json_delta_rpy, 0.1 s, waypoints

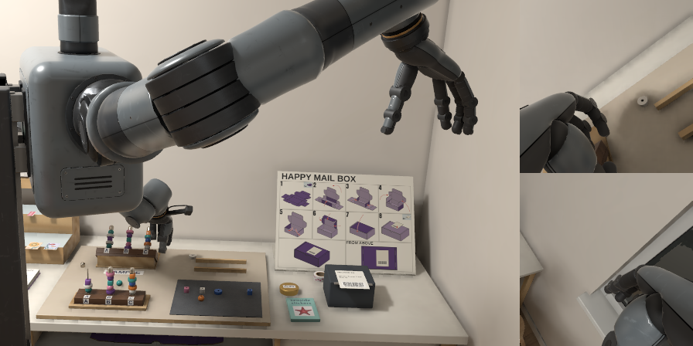R 498 -346 607, 0 0 -100, 100 0 0, 96, tips 17 -13 122, 29 106 123, 6 107 125, -18 107 121. L 331 487 76, 1 -1 -100, -33 -95 1, 18, tips 17 -22 108, 26 -70 109, 6 -43 74, -13 -40 66. Base. Camera -92 -1062 782, 40 87 -28, 91 -40 5

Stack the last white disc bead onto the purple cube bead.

{"right": {"position": {"x": 0.5, "y": -0.1, "z": -0.4}, "thumb": {"thumb_x": 0.0, "thumb_y": 0.1, "thumb_z": 0.0}}, "left": {"position": {"x": 43.1, "y": 23.2, "z": -14.1}, "rotation": {"roll": 0.1, "pitch": -0.4, "yaw": -0.4}, "thumb": {"thumb_x": 0.1, "thumb_y": 0.2, "thumb_z": 0.0}, "index": {"index_x": 0.3, "index_y": 0.0, "index_z": 0.0}, "middle": {"middle_x": 0.0, "middle_y": 0.0, "middle_z": 0.1}, "ring": {"ring_x": -0.2, "ring_y": -0.4, "ring_z": 0.3}}, "base": {"forward": -0.2, "left": 0.0, "turn_left": 0.0}}
